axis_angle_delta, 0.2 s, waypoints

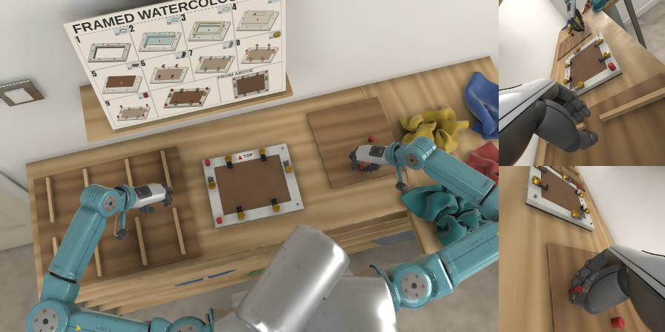R 461 -328 849, 0 0 -100, 67 74 0, 7, tips 16 36 123, 24 58 125, 6 59 125. L 478 275 908, 0 0 -100, -31 95 0, 25, tips 15 -27 124, 24 -66 125, 6 -67 126. Base. Camera 65 119 2159, 35 -9 -93, -25 -97 0

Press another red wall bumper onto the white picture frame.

right position: 1.4 2.4 3.3; rotation: -0.36 -0.19 0.91 0.3; gripper: 0.0; thumb: 0.1 1.3 -0.5; index: -0.2 -0.7 -0.3; middle: 0.0 -0.6 -0.3
left position: 0.0 0.0 0.0; thumb: 0.0 0.0 0.0
base: 0.0 0.0 0.0
